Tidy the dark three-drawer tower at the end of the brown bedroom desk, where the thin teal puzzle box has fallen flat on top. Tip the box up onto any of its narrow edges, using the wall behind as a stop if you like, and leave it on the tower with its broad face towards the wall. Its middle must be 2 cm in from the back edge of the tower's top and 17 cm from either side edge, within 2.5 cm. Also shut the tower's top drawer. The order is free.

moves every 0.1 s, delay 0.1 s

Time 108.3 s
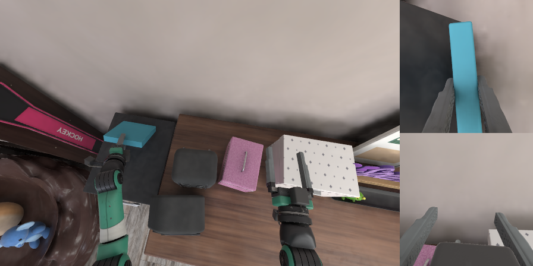C568 R558613280513514598598511485080e542627163 L416670311480561576513424564029e442628205

hold
hold
hold
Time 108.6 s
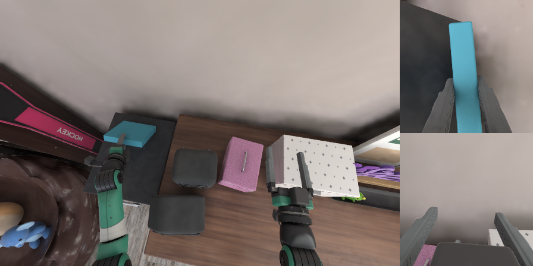C569 R558613280513514598598511485080e542627163 L416670311480562576513425564029e442628205

L501500506500500501500
L502500511499500501500
L503501518498500501500
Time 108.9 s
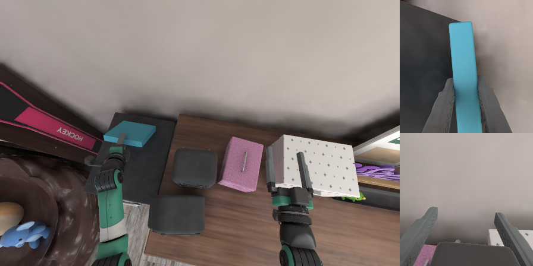C569 R558613280513514598598511485080e542627163 L416670312480562576513425565029e441627206

L504502521
L504503521498500500500
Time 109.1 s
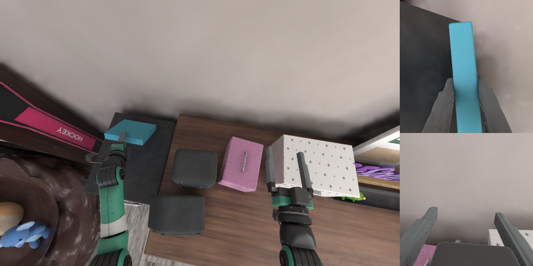C569 R558613280513514598598511485080e542627163 L417671315479563575513426566029e441627209

L503505517498500500511
L503504511
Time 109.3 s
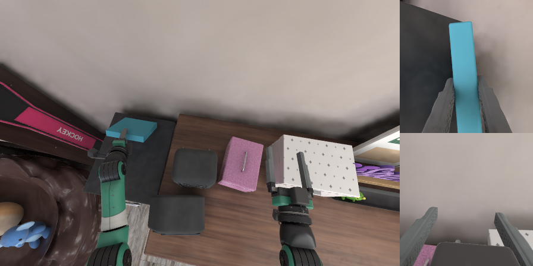C569 R558613280513514598598511485080e542627163 L417671318479564574513427567029e441625213

hold
L501502502
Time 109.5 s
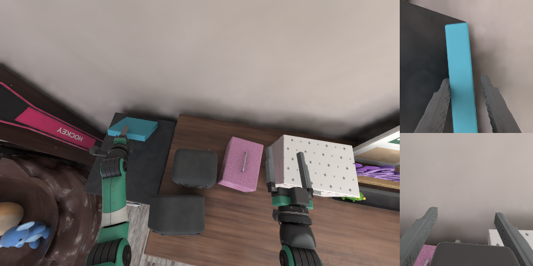C568 R558613280513514598598511485080e542627163 L417672320479564574513427567040e441625214

L500500501
L500495505
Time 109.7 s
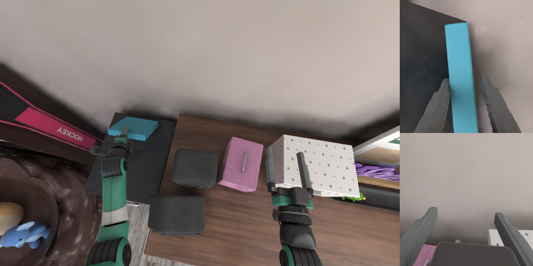C569 R558613280513514598598511485080e542627163 L418672320479564574513427567040e441625215

L501489510499500500504
L503484516
